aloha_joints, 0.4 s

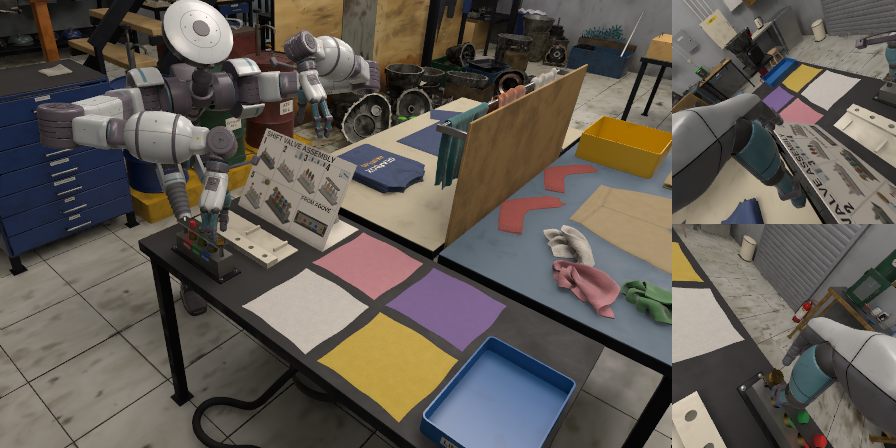R joints 140 43 -101 104 64 -96 106, 809 -210 150, 0 0 -100, 70 -72 0, 25, tips 22 27 153, 22 90 155, 9 54 93. L joints 138 57 -68 124 80 -98 64, 637 192 343, 0 0 -100, -100 0 0, 119, tips 22 14 152, 30 -130 154, 6 -130 154. Torso joints 285. Base. Camera 1962 -606 941, -69 48 -53, 54 84 5
[2.409, 0.989, -1.182, 2.172, 1.388, -1.718, 1.123, 1.00, 0.022, 0.014, 0.152, 0.030, -0.130, 0.154, 0.006, -0.130, 0.154, 2.449, 0.743, -1.769, 1.822, 1.123, -1.678, 1.843, 0.21, 0.022, 0.027, 0.153, 0.022, 0.090, 0.155, 0.009, 0.054, 0.093, 0.285, 0.000, 0.000, 0.000]

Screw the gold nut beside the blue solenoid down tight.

[2.410, 0.989, -1.181, 2.172, 1.389, -1.719, 1.123, 1.00, 0.022, 0.014, 0.152, 0.030, -0.130, 0.154, 0.006, -0.130, 0.154, 2.438, 0.701, -1.760, 1.780, 1.155, -1.771, 1.971, 0.21, 0.022, 0.027, 0.153, 0.022, 0.089, 0.155, 0.009, 0.054, 0.092, 0.285, 0.000, 0.000, 0.000]
